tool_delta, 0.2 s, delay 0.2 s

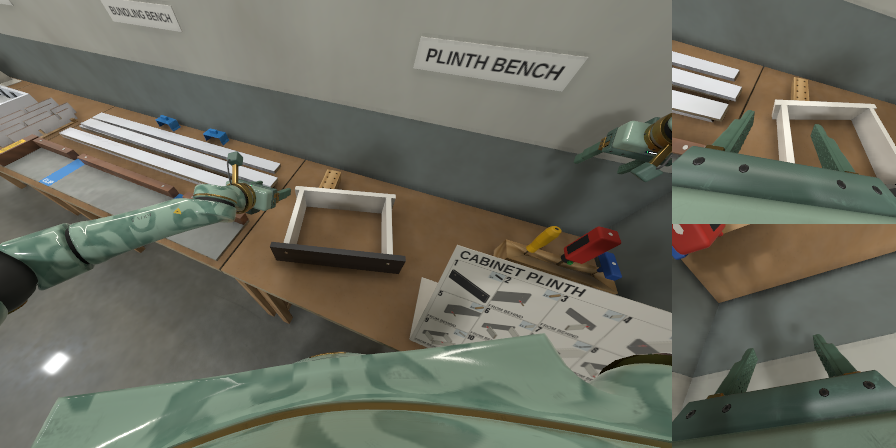R 634 347 430, 20 86 46, -91 -1 42, 79. L -177 452 450, 29 56 77, 94 -1 -34, 80. Base. Head -6 54. Camera 671, 0 81 59, 100 0 0

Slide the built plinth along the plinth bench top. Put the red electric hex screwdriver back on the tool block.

done
